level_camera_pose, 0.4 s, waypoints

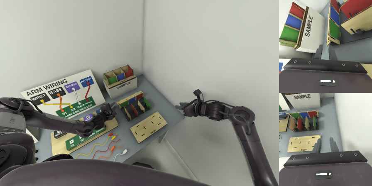R 247 538 345, -38 71 59, 84 0 54, 29. L -194 671 436, 25 44 86, 32 80 -50, 21. Base. Head 11 50. Camera 750, 0 77 64, 100 0 0
R562634336462571559584500554029 L452668359525544586532580450021 B500500500 E500500

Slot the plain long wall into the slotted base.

R562635336 L452672360525544586532580450021 E499500
